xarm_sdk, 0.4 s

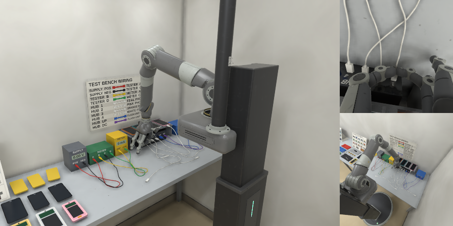R 649 -26 37, 11 -3 -99, -15 99 -4, 0, tips 0 -12 159, 30 95 177, 0 7 161, -30 95 176. Base. Camera -559 854 721, 71 -64 -30, -67 -74 1
arm.set_servo_cartesian([648.9, -25.5, 37.1, -177.5, 5.9, -171.0])
arm.set_gripper_position(0)
arm.move_thumb(0.0, -12.4, 159.1)
arm.move_index(30.3, 94.9, 176.6)
arm.move_middle(0.0, 7.4, 161.1)
arm.move_ring(-30.3, 94.6, 176.0)
base.move(0.0, 0.0, 0.0)

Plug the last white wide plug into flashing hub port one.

arm.set_servo_cartesian([675.4, -22.3, 42.0, -177.3, 7.1, -170.3])
arm.set_gripper_position(1)
arm.move_thumb(0.0, -2.8, 152.5)
arm.move_index(30.3, 94.8, 176.6)
arm.move_middle(0.0, -8.7, 150.0)
arm.move_ring(-30.3, 95.3, 176.2)
base.move(0.2, 0.0, 0.0)
